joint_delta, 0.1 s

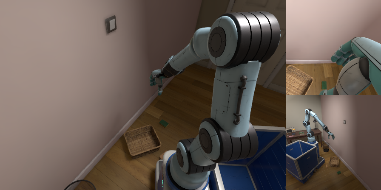R joints 77 -15 30 122 43 13 -52, 402 -450 785, 1 4 -100, 43 -90 -3, 78, tips 18 8 148, 25 103 150, 5 104 149, -15 104 145, -32 103 131. Camera 450 309 1460, 3 -72 -70, -100 -6 1

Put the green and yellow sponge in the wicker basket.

R482604473516503370579501t500500500i500500500m500500500r500500500l499504498
